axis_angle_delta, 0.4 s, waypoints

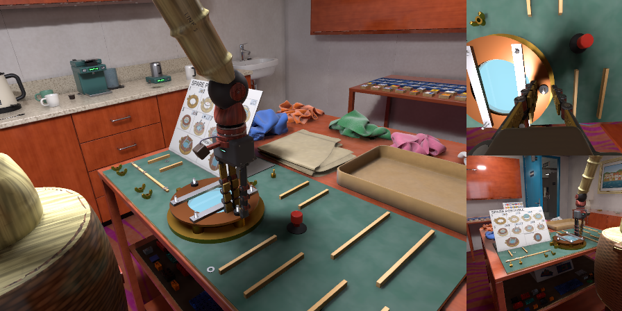R 483 -64 78, -1 0 -100, 0 -100 0, 32. Base. Camera 109 -586 487, 53 75 -40, 79 -61 -8

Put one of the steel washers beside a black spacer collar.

position: -0.3 2.4 2.8; rotation: 0.06 -0.02 -1.00 7.2; gripper: 2.5
base: 0.0 0.0 0.0
